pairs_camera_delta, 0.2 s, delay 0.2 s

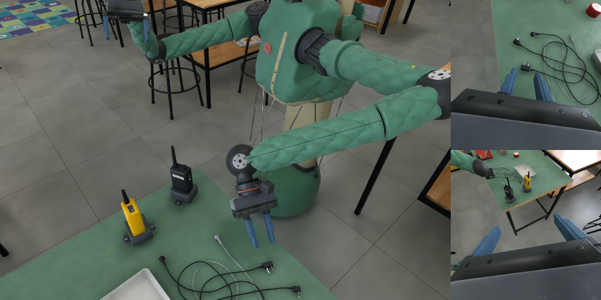R -317 -367 982, 13 97 -19, -93 6 -35, 110. L 96 230 770, 25 97 -9, -95 22 -24, 35. Camera 741, -1 -75 -67

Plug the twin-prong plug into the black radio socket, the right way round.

R: position x=+0 y=+0 z=+0 rotation rx=-0.1 ry=+0.0 rz=+0.0 | L: position x=+3 y=+15 z=+1 rotation rx=+0.0 ry=-0.1 rz=-0.1
